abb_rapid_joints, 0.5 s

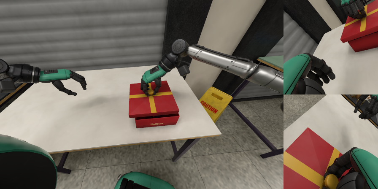R joints 95 20 -84 82 113 -69 -50, 473 77 960, 1 0 -100, -31 95 0, 14, tips 15 30 124, 21 59 126, 4 58 125, -13 52 121, -27 54 109. L joints -44 61 66 118 111 -66 -39, 387 406 991, 19 -17 -97, -76 60 -25, 34, tips 15 -22 125, 21 -71 125, 4 -71 125, -12 -71 122, -28 -73 109. Torso joints 228. Base. Head 15 37. Camera 146 22 1281, 68 21 -71, 26 -97 -4
T_ROB_R: MoveAbsJ [94.8,19.6,-83.7,81.6,113.2,-69.3,-50.3], vmax, fine, tool0;
T_ROB_R: g_MoveTo 13.5;
T_ROB_R: Set_thumb [14.9,29.5,124.0];
T_ROB_R: Set_index [21.1,58.5,126.0];
T_ROB_R: Set_middle [4.0,57.5,125.1];
T_ROB_R: Set_ring [-12.5,51.9,121.5];
T_ROB_R: Set_little [-27.2,53.8,109.5];
T_ROB_L: MoveAbsJ [-43.9,60.5,66.2,118.2,110.7,-65.9,-39.3], vmax, fine, tool0;
T_ROB_L: g_MoveTo 33.9;
T_ROB_L: Set_thumb [15.2,-22.3,124.6];
T_ROB_L: Set_index [20.7,-71.2,125.3];
T_ROB_L: Set_middle [4.1,-71.3,125.1];
T_ROB_L: Set_ring [-12.3,-71.2,121.8];
T_ROB_L: Set_little [-27.6,-73.4,109.2];
Set_torso [228.4];
Set_base [0.0,0.0,0.0];
Set_head [15.0,37.0];

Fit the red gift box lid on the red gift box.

T_ROB_R: MoveAbsJ [94.0,21.9,-83.7,82.1,113.5,-70.0,-52.3], vmax, fine, tool0;
T_ROB_R: g_MoveTo 0.0;
T_ROB_R: Set_thumb [15.8,40.2,121.2];
T_ROB_R: Set_index [20.4,50.6,123.6];
T_ROB_R: Set_middle [4.4,54.3,123.8];
T_ROB_R: Set_ring [-12.5,52.1,121.5];
T_ROB_R: Set_little [-27.1,53.7,109.5];
T_ROB_L: MoveAbsJ [-44.0,60.5,66.0,118.2,110.7,-65.7,-39.4], vmax, fine, tool0;
T_ROB_L: g_MoveTo 34.0;
T_ROB_L: Set_thumb [15.1,-21.9,124.8];
T_ROB_L: Set_index [20.8,-71.6,125.5];
T_ROB_L: Set_middle [4.4,-71.4,125.1];
T_ROB_L: Set_ring [-12.4,-71.4,121.1];
T_ROB_L: Set_little [-27.5,-73.4,109.2];
Set_torso [229.6];
